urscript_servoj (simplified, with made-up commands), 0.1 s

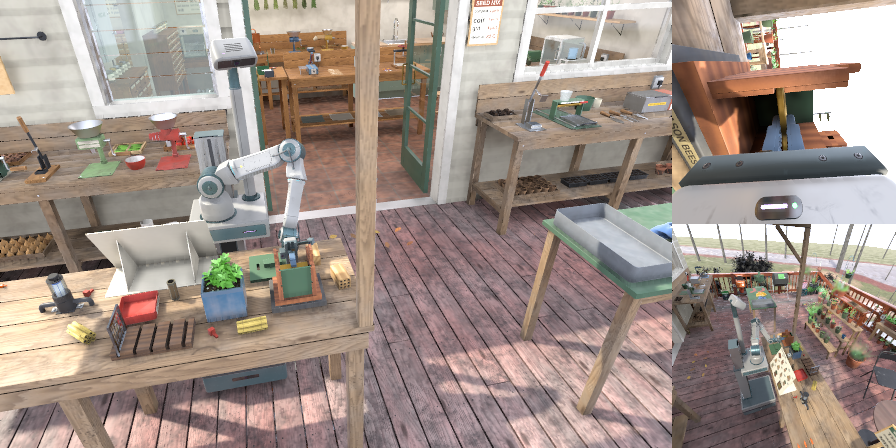R joints -83 66 -34 123 -117 64 108, 516 293 106, 100 -1 0, 0 -1 100, 7. Torso joints 592. Base. Camera 1790 224 1034, -85 16 -51, 20 98 -3
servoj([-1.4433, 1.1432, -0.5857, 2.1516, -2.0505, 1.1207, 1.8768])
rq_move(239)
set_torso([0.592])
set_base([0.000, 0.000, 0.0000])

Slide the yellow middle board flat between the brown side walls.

servoj([-1.4431, 1.1437, -0.5854, 2.1505, -2.0496, 1.1203, 1.8754])
rq_move(204)
set_base([0.000, 0.000, 0.0002])
